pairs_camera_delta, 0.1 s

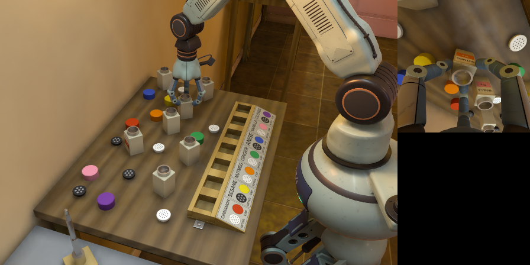R -40 -108 1203, -3 79 61, 2 61 -79, 44, tips 0 -28 146, 27 16 146, -26 15 146. Base. Camera 1570, 4 -79 -61

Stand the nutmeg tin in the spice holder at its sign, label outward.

position x=+2 y=-2 z=-6 grip=-15 thumb thumb_x=+0 thumb_y=+16 thumb_z=-7 index index_x=-22 index_y=-13 index_z=-10 middle middle_x=+22 middle_y=-12 middle_z=-10 | base forward=+0 left=+0 turn_left=+0.0
